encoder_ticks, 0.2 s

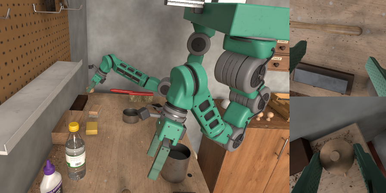R joints 16 5 28 78 156 94 -35, 608 -395 45, 54 -8 -84, -16 -99 -1, 51. L joints 33 -47 61 124 105 165 -113, 268 411 195, 29 19 -94, -5 -98 -21, 104. Torso joints 321. Base. Camera 340 841 591, -7 -91 -42, -100 4 9
2234,2105,2367,2938,3827,3118,1649,51,2425,1515,2746,3459,3240,3925,760,104,321,0,0,2048

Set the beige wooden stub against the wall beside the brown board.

2229,2152,2331,2878,3852,3052,1678,42,2425,1515,2746,3458,3239,3925,760,104,321,0,0,2048
